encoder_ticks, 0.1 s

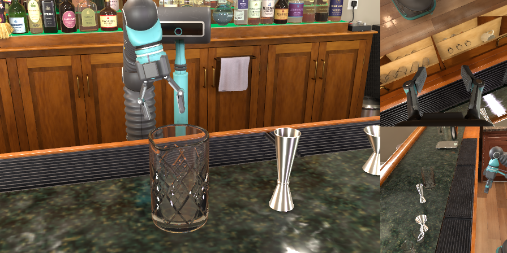R joints 5 -10 71 12 110 16, 381 15 1009, 15 18 -97, 27 94 22, 72. Torso joints 138. Camera 1329 -164 1347, -90 23 -36, 25 97 0
2110,1938,2854,2185,3305,2235,72,138

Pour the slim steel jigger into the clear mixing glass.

2025,1970,2791,2075,3292,2088,72,138
